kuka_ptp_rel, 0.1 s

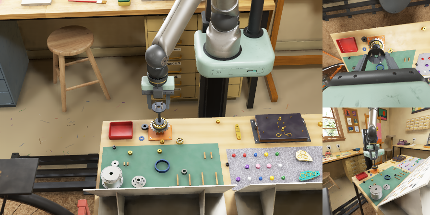R joints 19 24 -21 111 12 46 -44, 420 -275 149, 1 -1 -100, 3 100 -1, 52. Torso joints 531. Base. Camera 1534 -255 1266, -70 -1 -71, 2 100 -3

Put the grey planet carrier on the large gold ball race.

PTP_REL {A1 0.18, A2 0.45, A3 0.17, A4 0.14, A5 0.21, A6 -0.56, A7 -0.19}
GRIP(46.4)
